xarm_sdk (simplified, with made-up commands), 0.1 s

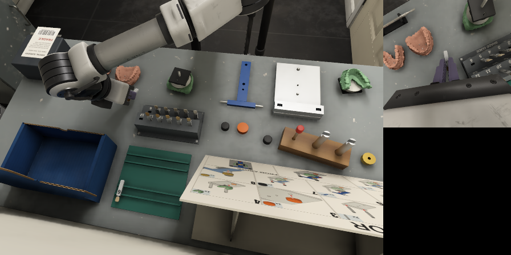R 651 -318 49, -37 23 -90, 43 90 5, 8. Base. Camera 1018 -112 609, -42 -7 -90, 2 100 -9
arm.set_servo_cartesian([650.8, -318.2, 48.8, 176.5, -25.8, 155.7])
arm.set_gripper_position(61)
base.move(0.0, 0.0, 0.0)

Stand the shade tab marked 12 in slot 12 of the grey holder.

arm.set_servo_cartesian([655.6, -314.4, 61.0, 174.6, -15.7, 157.4])
arm.set_gripper_position(1)
